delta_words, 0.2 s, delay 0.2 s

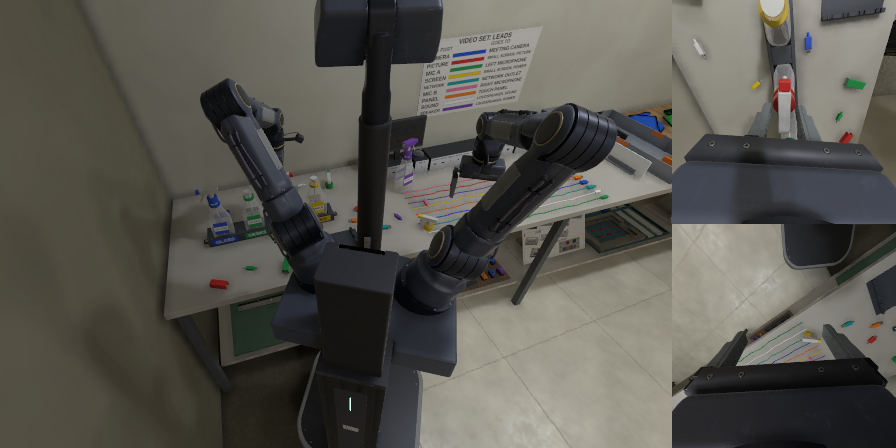R 385 651 798, 0 100 0, -97 0 24, 110. L -227 730 1032, 0 100 0, 9 0 -100, 36. Base. Camera 970, -2 69 73, 100 3 0

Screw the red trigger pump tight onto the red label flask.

R right 0 tipaway 0 L down 1 away 1 tipaway 0 close 28 B500500500
